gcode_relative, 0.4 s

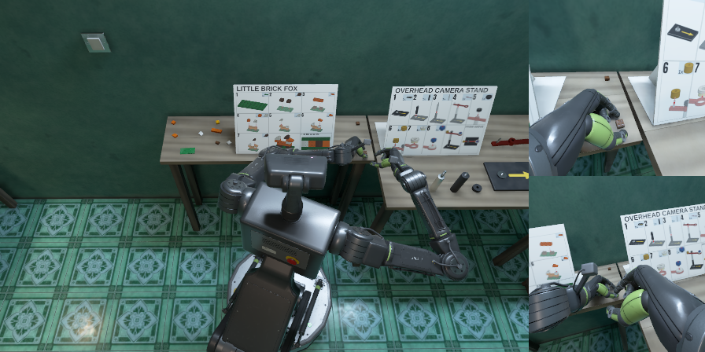R 446 -193 921, 16 69 -70, 99 -9 13, 15, tips 15 25 124, 15 68 125, 6 43 74, -10 40 66, -22 39 60. L 563 -143 797, 34 -58 -74, -87 -50 0, 15, tips 15 -25 124, 15 -68 125, 6 -44 75, -10 -40 66, -21 -39 60. Base. Camera -510 -146 2108, 50 22 -84, 41 -91 0

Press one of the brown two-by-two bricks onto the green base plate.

T1 G91 G1 X0.0 Y0.0 Z0.0 A0.0 B0.0 C0.0 S14.9
T2 G91 G1 X0.3 Y0.2 Z-4.0 A0.0 B0.0 C0.0 S15.6
